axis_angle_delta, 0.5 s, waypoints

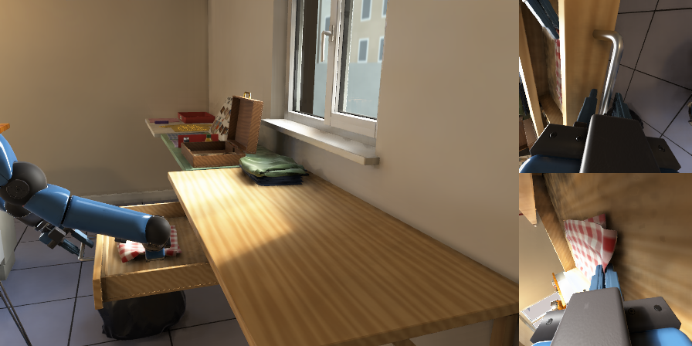R 579 -33 726, 1 80 -60, 0 -60 -80, 7. L 387 59 720, 71 -1 -71, -71 1 -71, 31. Base. Camera 486 -1208 1264, 33 91 -25, 94 -34 2

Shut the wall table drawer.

right position: 0.0 -0.7 0.2; gripper: 2.3
base: 0.0 0.0 0.0
